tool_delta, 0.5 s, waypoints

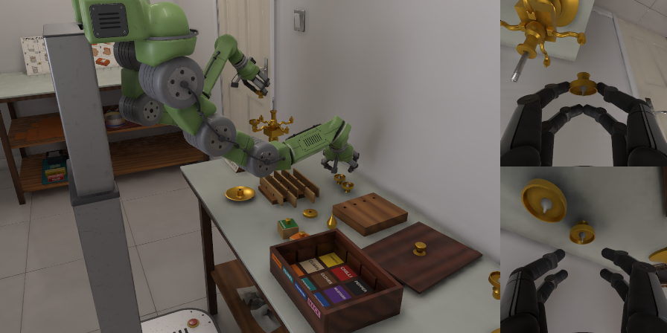R 311 645 1405, 23 74 63, -94 0 34, 54, tips 18 -35 147, 18 35 147, -18 34 146, -18 -34 146. L 38 436 1698, 52 74 42, -63 1 77, 36, tips 18 25 146, 18 -27 146, -18 -7 141, -18 6 141. Base. Camera 1495, -1 42 91, 100 2 0

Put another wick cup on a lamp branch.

R500500500500500500499t500500500i500500500m500500500r500500500 L536494538498499500485t500483495i500525492m500503499r500497498 B500500500
